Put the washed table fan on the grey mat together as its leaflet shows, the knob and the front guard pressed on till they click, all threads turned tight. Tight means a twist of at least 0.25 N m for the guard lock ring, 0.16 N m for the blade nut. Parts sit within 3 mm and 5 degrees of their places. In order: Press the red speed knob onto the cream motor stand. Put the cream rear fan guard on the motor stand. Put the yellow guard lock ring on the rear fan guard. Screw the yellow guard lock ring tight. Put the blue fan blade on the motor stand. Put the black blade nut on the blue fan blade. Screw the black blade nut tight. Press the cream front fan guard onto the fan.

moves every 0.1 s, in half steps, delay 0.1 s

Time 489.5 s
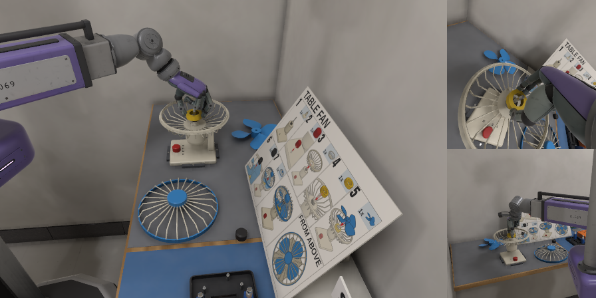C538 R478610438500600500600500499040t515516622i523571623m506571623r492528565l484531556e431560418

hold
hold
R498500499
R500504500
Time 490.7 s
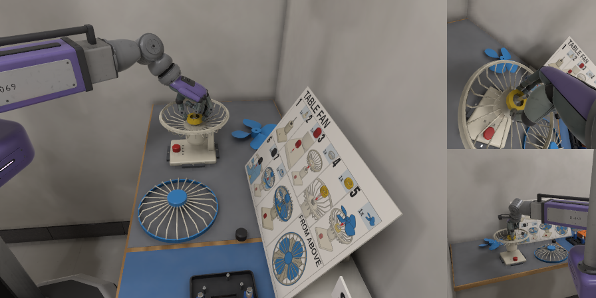C538 R478614438500600500600500499040t514517622i524571623m506571623r492529564l483531556e431562418

R499508497t502516497
R499508497
R499498497
hold
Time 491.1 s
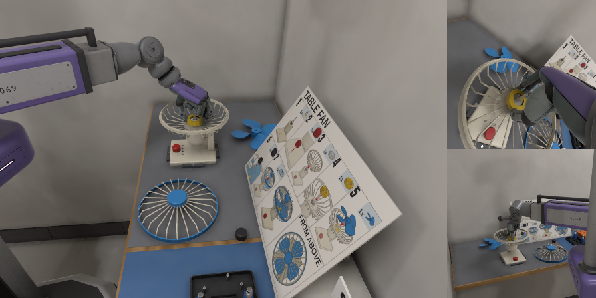C538 R478615438500600500600500499040t514517622i524571623m506571623r492529564l483531556e431564418

hold
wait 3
R499498497500534500500
R499500497500570500500
R499500497500582500500
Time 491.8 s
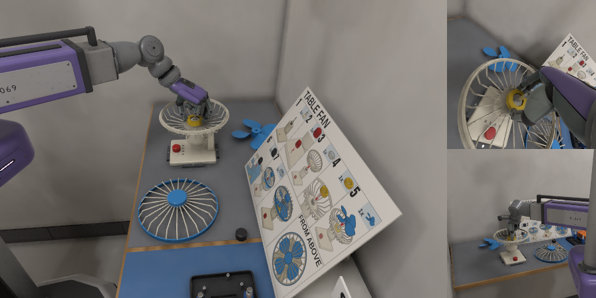C538 R478615438500600500599500489040t515517622i524571623m506571623r492529564l483531556e431564420

R497498497500582500500
R497498497499584502500t503515497
R497500497499584502500
R496500499497582501500
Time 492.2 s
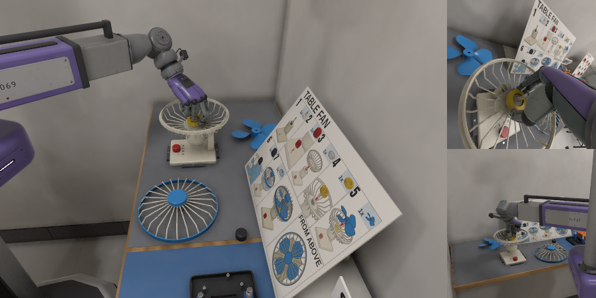C538 R477615438500600501570501428040t515517622i524571623m506571623r492529564l483531556e439564438

R496498499497582501500
R498500499499584502500
R498500499499578502500
R498498499499550502500
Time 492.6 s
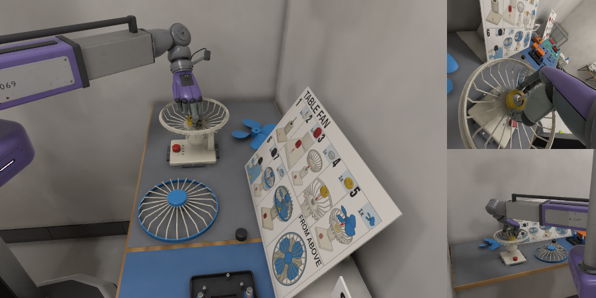C538 R477615437500600500517500401040t515517622i524571623m506572623r492529564l483531556e452564447

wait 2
R499498497500500500500
Rt502511498i499494499m500493498
Rt501504500i500498500m500498500r500500499
Rt499500500i500501500m500501500r500501500l500501500
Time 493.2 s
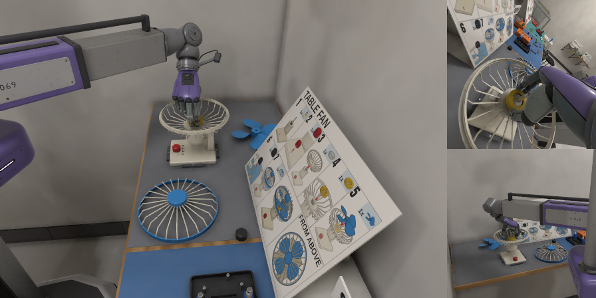C538 R477615437500600500502500400041t515516622i524572623m506572623r492529564l483531556e454564447

R500500500t500499500r499500500l500500499
R500500500500494500500i500501500m500501500r500500499l500499500
R498498499500456500500t500499500i500501500m500501500r500499500l500499500
R498498499502416501500t500497500i500503500m500503500l500500501
R497498497502398501500t500496500i500507500m500507500r500500503l500501504
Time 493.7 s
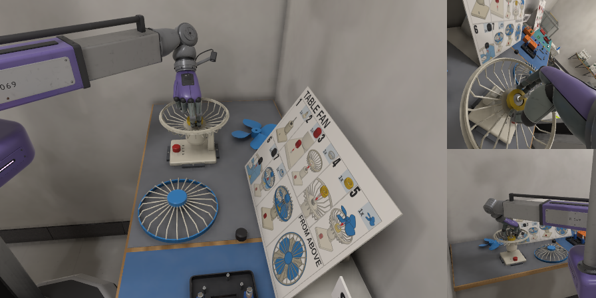C538 R477615438499600500533500406046t515514622i524574623m506574623r492529564l483531556e447564444

R499498497501394498500t500498500i499508500l500500505
R498498499501394498500t500501500i499504500r499501508l500500509
R498496499501392498500t500503500r499501506l500499508
R499496497501390498500l500501507
